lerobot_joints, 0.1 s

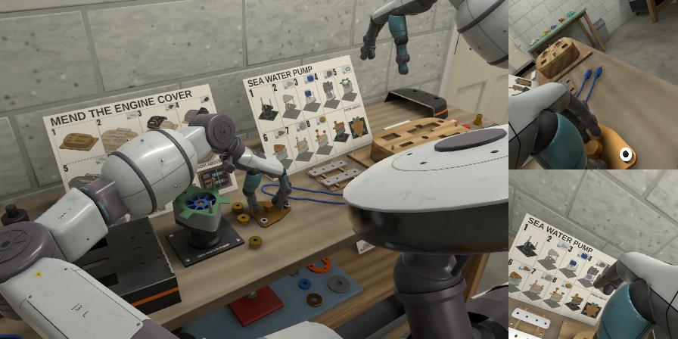R joints 140 59 -61 95 79 -99 32, 752 -379 344, 0 0 -100, 100 0 0, 119, tips 21 -12 152, 30 128 154, 6 128 154. L joints 124 36 -80 100 107 -63 -29, 711 -41 30, 0 -4 -100, 0 100 -4, 35, tips 22 -30 153, 33 -86 154, 9 -86 154. Torso joints 270. Camera -56 305 632, 80 -33 -51, -39 -92 -2
{"right_j1.pos": 140.1, "right_j2.pos": 58.6, "right_j3.pos": -60.8, "right_j4.pos": 94.9, "right_j5.pos": 78.7, "right_j6.pos": -99.4, "right_j7.pos": 32.1, "right_grip.pos": 100, "right_thumb_x.pos": 21.4, "right_thumb_y.pos": -12.0, "right_thumb_z.pos": 152.2, "right_index_x.pos": 30.3, "right_index_y.pos": 128.2, "right_index_z.pos": 154.1, "right_middle_x.pos": 5.8, "right_middle_y.pos": 128.3, "right_middle_z.pos": 154.3, "left_j1.pos": 123.8, "left_j2.pos": 35.7, "left_j3.pos": -80.2, "left_j4.pos": 100.3, "left_j5.pos": 107.2, "left_j6.pos": -62.9, "left_j7.pos": -28.7, "left_grip.pos": 30, "left_thumb_x.pos": 21.5, "left_thumb_y.pos": -30.3, "left_thumb_z.pos": 153.0, "left_index_x.pos": 33.4, "left_index_y.pos": -86.1, "left_index_z.pos": 154.3, "left_middle_x.pos": 8.7, "left_middle_y.pos": -86.0, "left_middle_z.pos": 154.3, "t1.pos": 270.4}

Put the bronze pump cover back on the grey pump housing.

{"right_j1.pos": 140.1, "right_j2.pos": 58.6, "right_j3.pos": -60.8, "right_j4.pos": 94.8, "right_j5.pos": 78.6, "right_j6.pos": -99.4, "right_j7.pos": 32.0, "right_grip.pos": 100, "right_thumb_x.pos": 21.6, "right_thumb_y.pos": -12.2, "right_thumb_z.pos": 151.9, "right_index_x.pos": 30.3, "right_index_y.pos": 127.5, "right_index_z.pos": 154.7, "right_middle_x.pos": 5.9, "right_middle_y.pos": 128.1, "right_middle_z.pos": 154.3, "left_j1.pos": 123.8, "left_j2.pos": 35.7, "left_j3.pos": -80.2, "left_j4.pos": 100.2, "left_j5.pos": 107.2, "left_j6.pos": -62.9, "left_j7.pos": -28.7, "left_grip.pos": 29, "left_thumb_x.pos": 21.7, "left_thumb_y.pos": -30.4, "left_thumb_z.pos": 153.0, "left_index_x.pos": 33.4, "left_index_y.pos": -85.1, "left_index_z.pos": 154.3, "left_middle_x.pos": 8.8, "left_middle_y.pos": -85.1, "left_middle_z.pos": 154.3, "t1.pos": 270.4}
